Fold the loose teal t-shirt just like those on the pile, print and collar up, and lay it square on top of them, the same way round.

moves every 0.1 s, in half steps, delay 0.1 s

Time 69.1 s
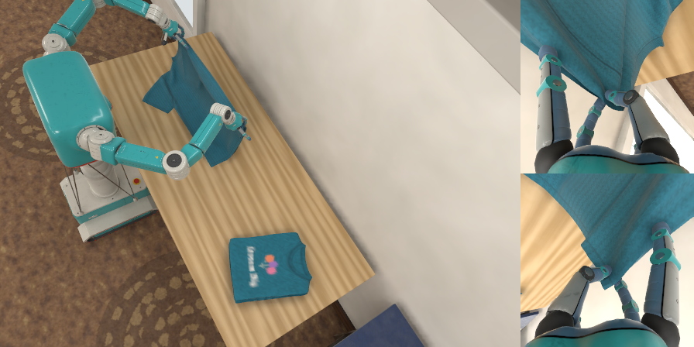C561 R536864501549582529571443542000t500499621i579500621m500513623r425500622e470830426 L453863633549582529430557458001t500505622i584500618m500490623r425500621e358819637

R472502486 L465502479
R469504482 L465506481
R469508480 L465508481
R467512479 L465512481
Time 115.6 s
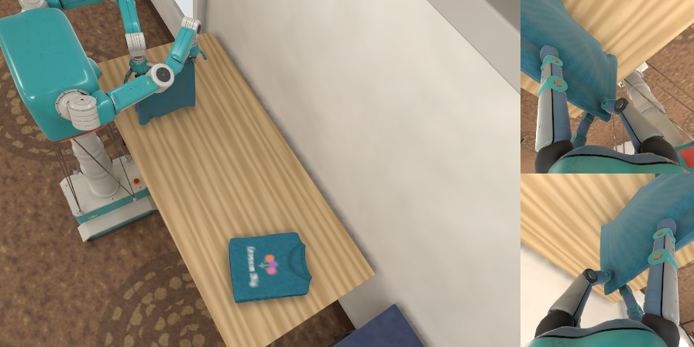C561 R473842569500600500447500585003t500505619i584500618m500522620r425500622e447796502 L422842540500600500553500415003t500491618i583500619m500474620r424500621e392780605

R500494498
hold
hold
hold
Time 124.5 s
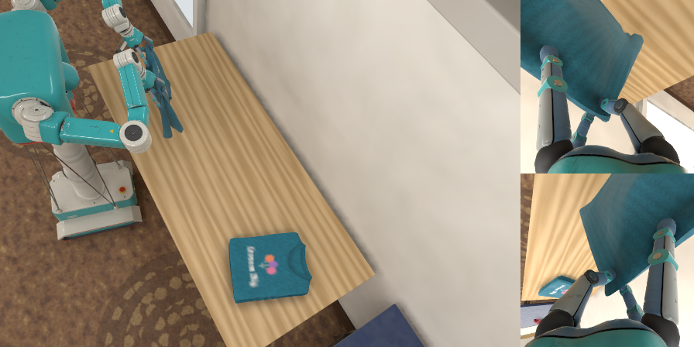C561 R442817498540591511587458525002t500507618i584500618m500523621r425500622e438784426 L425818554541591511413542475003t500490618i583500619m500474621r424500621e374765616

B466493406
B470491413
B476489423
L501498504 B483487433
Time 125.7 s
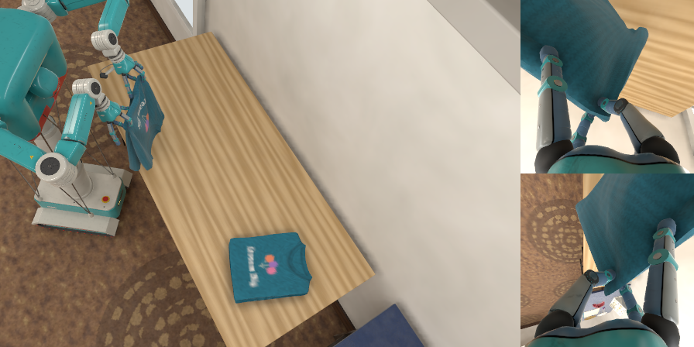C561 R418817455542591495590458489002t500507618i584500618m500523621r425500622e384784390 L424817513542591494410543511003t500490618i583500619m500474621r424500621e400765589

B511477462
B513476458
B514474455
R500498498t500522479 B514472450
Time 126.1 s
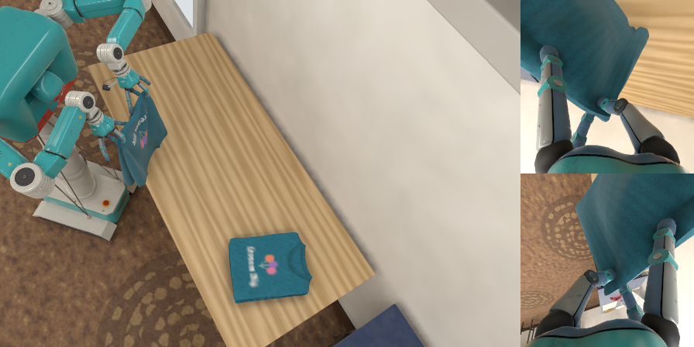C561 R414817437540591487587458473002t500507618i584500618m500523621r425500622e369784379 L431818493540591487414542527003t500490618i583500619m500474621r424500621e420765573

L500498498 B515470447
B515468445
B515465443
L498496500 B515463442
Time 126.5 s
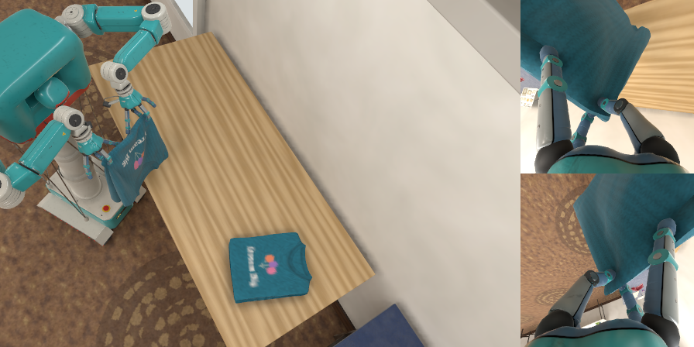C561 R407818415536591478578458454002t500507619i584500618m500523621r425500622e350784370 L435818466536591478422542546003t500490618i583500619m500474621r424500621e442765547

Lm500537475 B515461443
L498498498 B514458447
B513456449
B512453452
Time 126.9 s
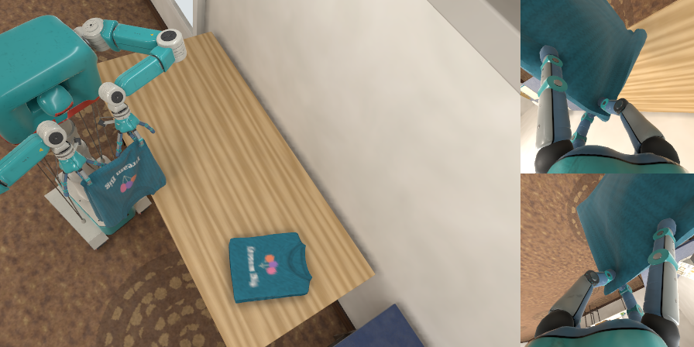C561 R394818395530591471565458437002t500507619i584500618m500523621r425500622e328784365 L434818438530591470435542563003t500490618i583500619m500474621r424500621e460765515

Rt500522478 B511451458
B510448463
B508446470
B506444477
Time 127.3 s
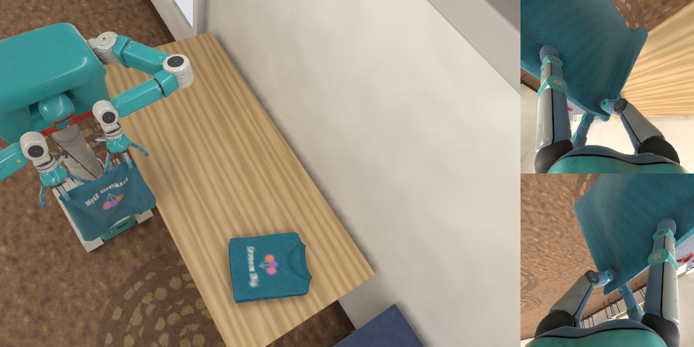C561 R381817382524591466552458426002t500507619i584500618m500523621r425500622e310784364 L428818416524591465448542574003t500490618i583500619m500474621r424500621e469765486

L498496502 B504442486
B502441494
B500439503
B499438511
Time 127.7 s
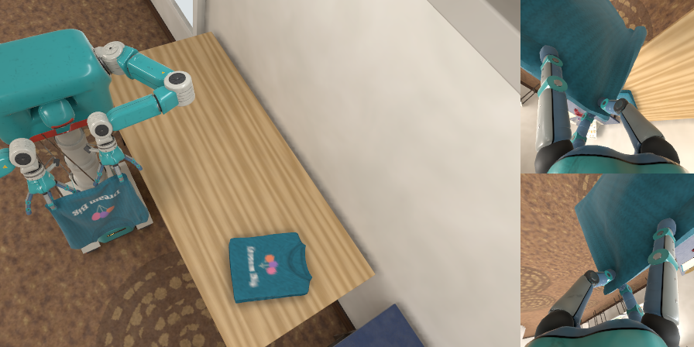C561 R374818375520591463544458421002t500507619i584500618m500523621r425500622e299784365 L424818404520591463456542579003t500490618i583500619m500474621r424500622e471765467

B499438512
L499496506 B503439500
B512440494
B523440511
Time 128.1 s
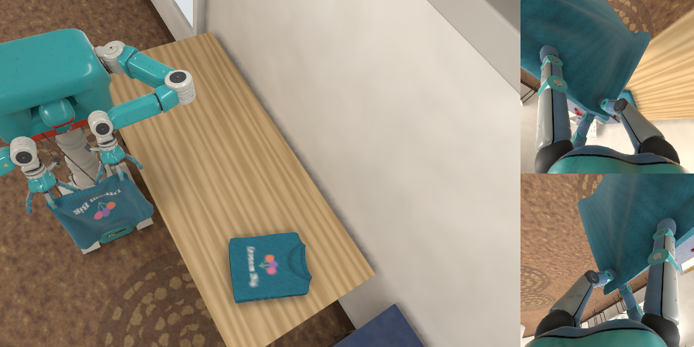C561 R374817375520591463544458421002t500507619i584500618m500523621r425500622e300784364 L424817405520590462456543579003t500490618i583500619m500474621r424500622e472765467

L507502492502498500500 B531441519
R508498500500498500500 B538442521
B544443522
B550444523
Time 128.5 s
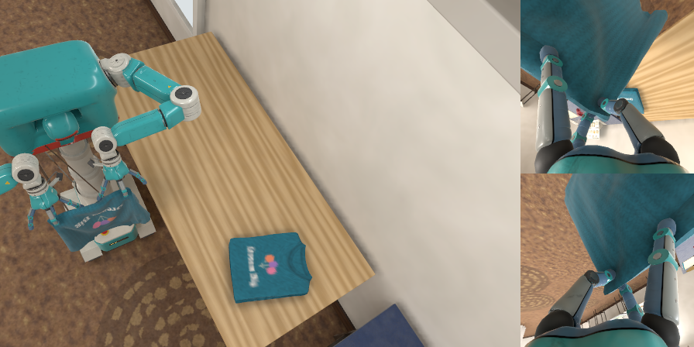C561 R380817360520591463544458421002t500507619i584500618m500523621r425500622e304784353 L431818390520591463456542579003t500490618i583500619m500474621r424500622e477765452

R500498500 B557445524
L505500497 B562446524
B565447524
B568449525
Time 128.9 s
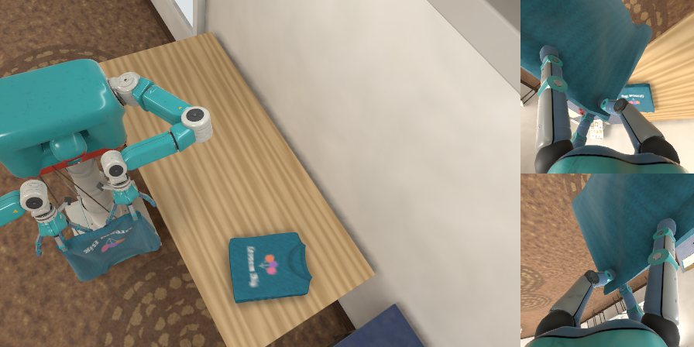C561 R392818338520591463544458421002t500507619i584500618m500523621r425500622e315784332 L443818367521591463456542579003t500490618i583500619m500474621r424500622e489765431

B570450525
B572451526
B572453526
B571454527
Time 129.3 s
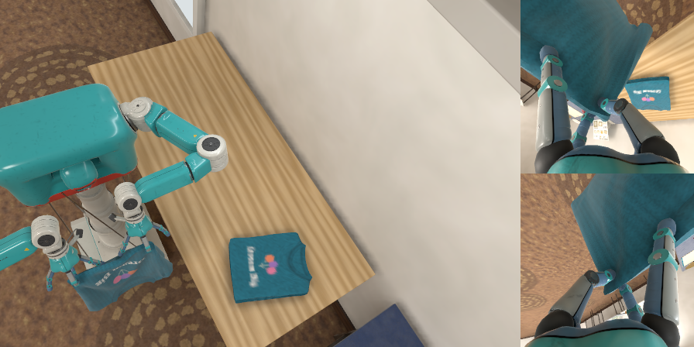C561 R407817312520591463544458421002t500507619i584500618m500523621r425500622e330784306 L457818341521591463456542579003t500490618i583500619m500474621r424500622e503765405

B568456527
B565457528
B562458528
B558459528
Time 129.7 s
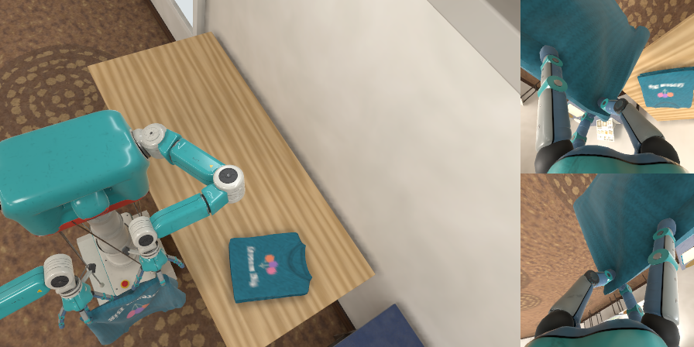C561 R421817286520591463544458421002t500507619i584500618m500523621r425500622e344784280 L471818315521591463456542579003t500490618i583500619m500474621r424500622e517765379

B552460528
R499496504 B546461528
B539462528
B533462527
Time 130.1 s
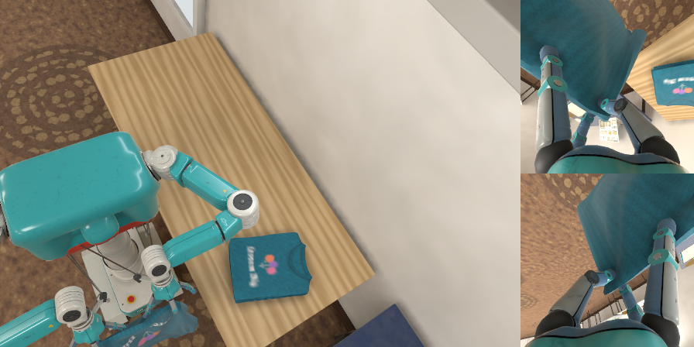C561 R431818267520591463544458421002t500507619i584500618m500523621r425500622e355784260 L482818296521591463456542579003t500490618i583500619m500474621r424500622e528765360

L499496504 B525463527
B517463527
hold
B504463529
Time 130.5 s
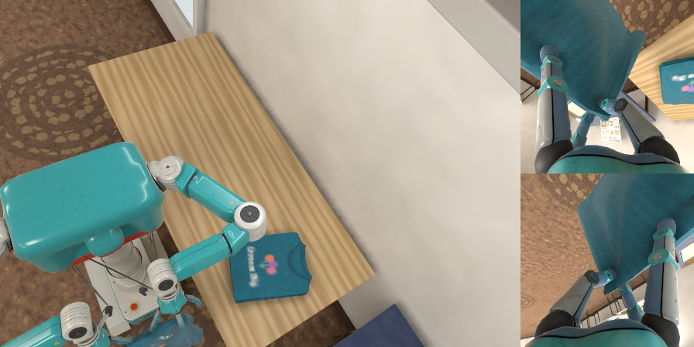C561 R437818259520591464545458421002t500507619i584500618m500523621r425500622e361784250 L487818289521591464455542579003t500490618i583500619m500474621r424500622e534764350

B503465517
B506466520
B509466533
B512467550
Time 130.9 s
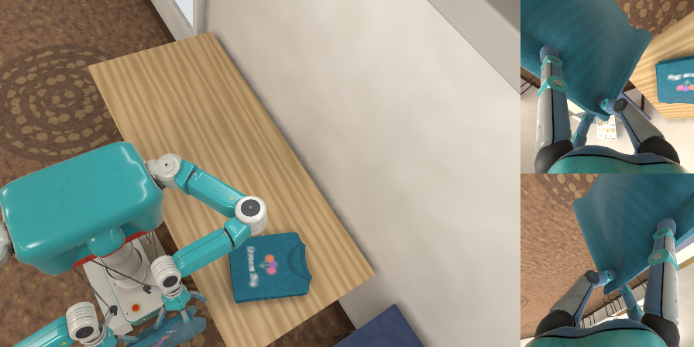C561 R441817259522591464548458423002t500507619i584500618m500523621r425500622e366784247 L490818290522591464452542577003t500490618i583500619m500474621r424500622e535765354

R501496506 B515468566
R501496506 L501496506 B516470574
B518472581
R502498500 B521474589
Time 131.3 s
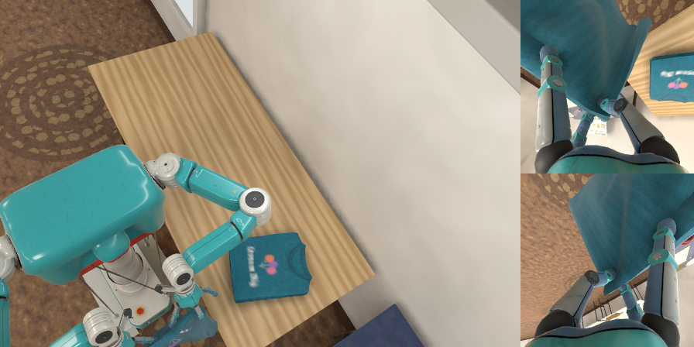C561 R456817258526591467556458429002t500507619i584500618m500523621r425500622e381784238 L501817295526591467444542571003t500490618i583500619m500474621r424500622e538765361

L502498502 B522477594
B523479599
B524483601
B526486604
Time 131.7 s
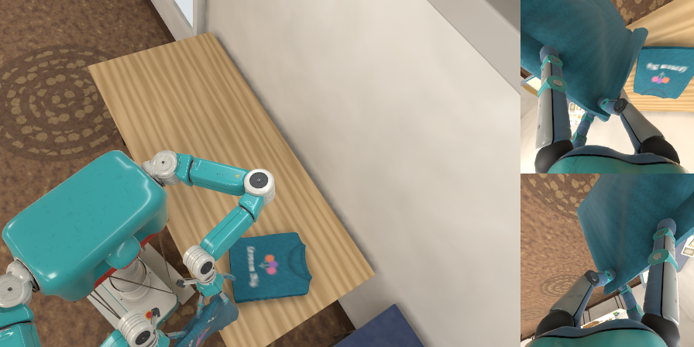C561 R482817260532591473569458442002t500507619i584500618m500523621r425500622e411784226 L519818306532591473431542558003t500490618i583500619m500474621r424500622e541765378

R502498500 B526490607
R502498502 L502498502 B527493611
B527497609
B528501607
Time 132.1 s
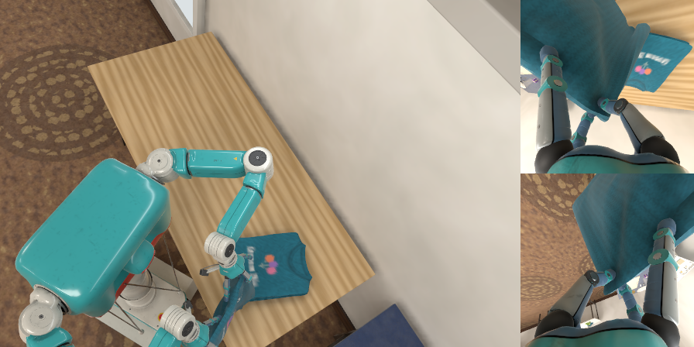C561 R511817270538591482582458460002t500507619i584500618m500523621r425500622e450784219 L536817323538591482419542540003t500490618i583500619m500474621r424500622e540765398

B528505599
B528509587
B528512571
B528515552
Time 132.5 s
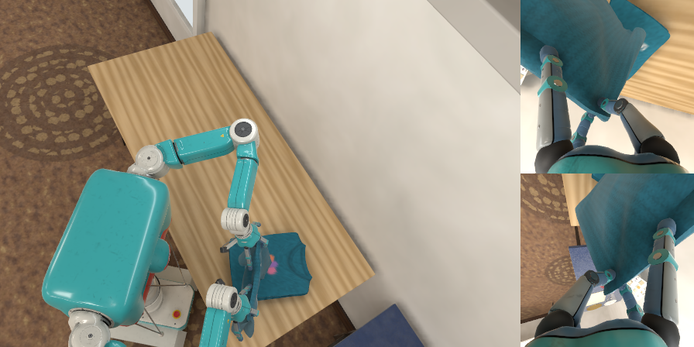C561 R541818294542591495590458488002t500507619i584500618m500523621r425500622e498784226 L548818352542591495410542512003t500490618i583500619m500474621r424500622e529765424

L500498498 B526517541
R499498496 B523519538
B522521533
L498496500 B519523526
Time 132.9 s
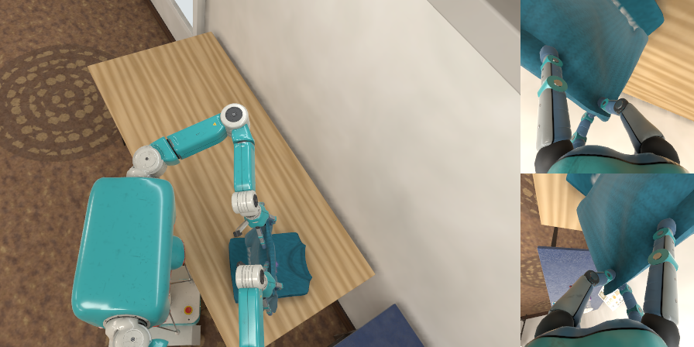C561 R559817312542591503591458505002t500507619i584500618m500523621r425500622e532784239 L554818370542591503410542495003t500490618i583500619m500474621r424500622e520765438

B515524520
B512526512
B509527504
B505528497
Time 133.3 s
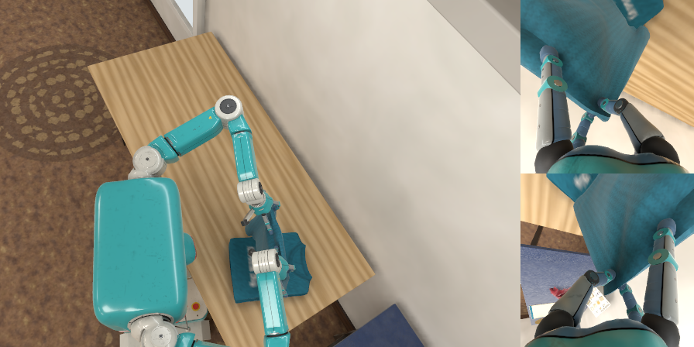C561 R569818325541591507589458516002t500507619i584500618m500523621r425500622e552784250 L558818382541591508411542484003t500490618i583500619m500474621r424500622e515765446

B502529489
L495496497
R495496497
hold
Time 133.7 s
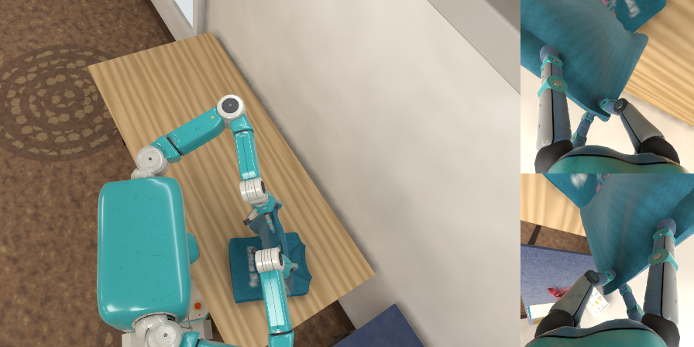C561 R571818324541591507589458515002t500507619i584500618m500523621r425500622e555784251 L560818381542591507411542485003t500490618i583500619m500474621r424500622e517765447

hold
hold
hold
hold
